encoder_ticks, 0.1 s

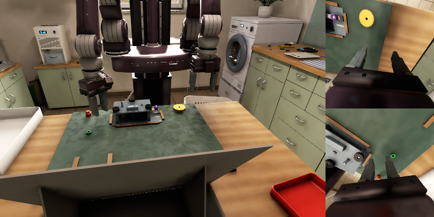R joints 11 21 26 109 0 24 123, 394 -253 96, 0 0 -100, 72 -69 0, 32. L joints -9 14 22 114 2 30 7, 380 133 147, 0 -1 -100, 1 100 -1, 70. Torso joints 781. Base. Camera 1026 -135 444, -86 15 -49, 17 99 1
2172,2289,2345,3288,2050,2316,3444,32,1942,2203,2296,3349,2068,2394,2130,70,781,0,0,2048

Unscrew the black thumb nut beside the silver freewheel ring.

2108,2231,2344,3340,2060,2326,3727,32,1942,2203,2296,3348,2068,2393,2130,70,780,0,0,2048
